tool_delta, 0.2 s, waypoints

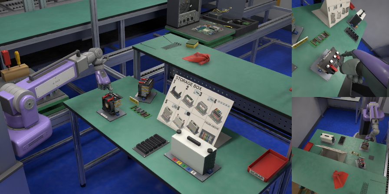R -257 995 1737, -23 95 21, 63 31 -71, 0, tips 33 78 95, 29 110 116, 5 29 74, -8 26 69, -19 28 64. Base. Camera 1165, 0 52 86, 100 0 0

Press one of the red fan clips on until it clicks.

R509497511498500500500t501501500i500500499m500500501r500500499l501500501 B500499500
